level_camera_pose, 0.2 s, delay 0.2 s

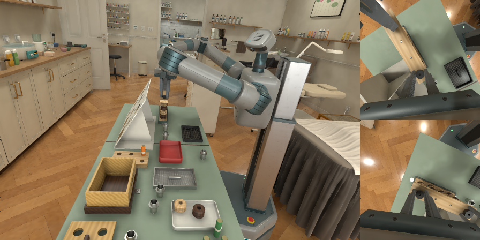R -74 405 1405, 0 100 1, 32 1 -95, 28. L -63 406 1226, 0 100 1, 95 0 -31, 28. Base. Camera 580, 4 42 91, 100 -9 0
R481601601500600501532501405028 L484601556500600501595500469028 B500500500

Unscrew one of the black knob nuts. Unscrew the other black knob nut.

R482601601500600500598500480020 L484601556500600500575500566021
